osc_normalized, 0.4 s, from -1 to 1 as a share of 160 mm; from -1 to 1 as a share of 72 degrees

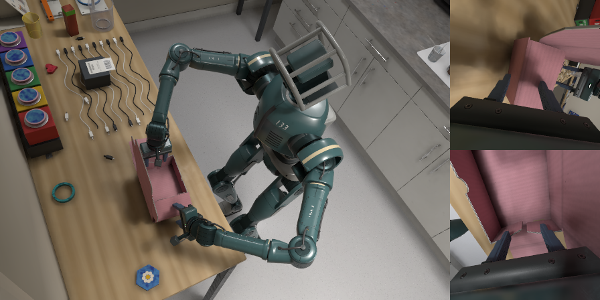R 505 -116 80, -1 -1 -100, 100 -5 0, 61. L 512 125 88, 13 -72 -68, -4 -69 72, 58. Base. Camera 801 602 1415, -36 -42 -83, -89 43 17

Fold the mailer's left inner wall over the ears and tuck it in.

[0.000, 0.000, 0.000, 0.000, 0.000, 0.000, -0.16, -0.012, -0.144, -0.028, 0.139, -0.006, -0.001, -0.06, 0.000, 0.000, 0.000]
